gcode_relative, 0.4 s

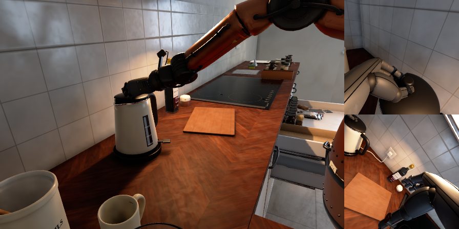R 514 -168 420, 0 0 -100, 100 0 0, 81, tips 13 -10 103, 18 89 104, 3 90 105, -11 90 102. L 797 202 235, 79 -35 -51, -41 -91 -2, 4, tips 14 -26 104, 14 -49 105, 5 -37 54, -9 -35 48. Camera 306 717 422, 49 -79 -37, -86 -52 -5

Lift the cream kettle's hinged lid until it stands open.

T2 G91 G1 X0.7 Y-5.8 Z15.4 A11.6 B-0.4 C-0.1 S0.0
